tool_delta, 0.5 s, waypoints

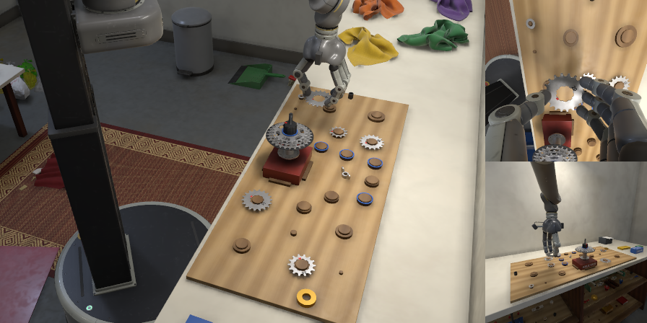R 215 786 1261, 1 100 0, 92 0 -39, 55, tips 0 -39 176, 30 32 178, 0 39 178, -30 32 178. Base. Camera 924, 0 64 77, 100 1 0

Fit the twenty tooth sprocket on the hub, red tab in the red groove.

R325486404501500551485t500513497i500495498m500492499r500496499 B500500500
